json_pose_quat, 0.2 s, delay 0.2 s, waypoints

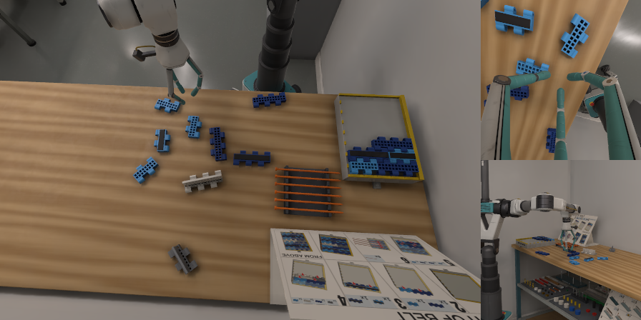R 149 -558 85, 3 -3 -100, -59 81 -4, 33, tips 0 -29 200, 17 10 200, -17 9 200. Base. Camera 610 -684 682, -27 20 -94, 60 80 0
{"arm": {"position": [0.149, -0.558, 0.085], "rotation": [0.009, -0.309, 0.951, -0.020], "gripper": 0.033, "thumb": [0.000, -0.029, 0.200], "index": [0.017, 0.010, 0.200], "middle": [-0.017, 0.009, 0.200]}, "base": [0.000, 0.000, 0.000]}

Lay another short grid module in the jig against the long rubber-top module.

{"arm": {"position": [0.079, -0.617, 0.065], "rotation": [0.004, -0.292, 0.956, -0.007], "index": [0.016, 0.010, 0.199], "middle": [-0.017, 0.009, 0.199]}, "base": [0.000, -0.001, 0.001]}
